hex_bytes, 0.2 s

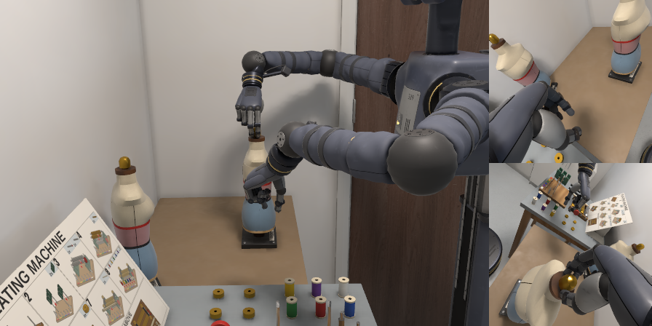R 23 326 1389, 0 100 1, -15 1 -99, 19, tips 14 30 123, 23 65 125, 6 63 124, -10 40 63, -21 39 57. L 48 418 1031, 15 97 20, 81 0 -59, 10, tips 14 -29 124, 15 -65 126, 6 -44 74, -10 -40 66, -21 -39 60. Base. Camera 680, -1 29 96, 100 3 0

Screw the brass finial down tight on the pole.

7FE7F98007F7802C7FF418008008007FF7F27FE8007F47FC8008007F0800800800800800800800800800E45800800800800800800800800800800800800800800800800800800
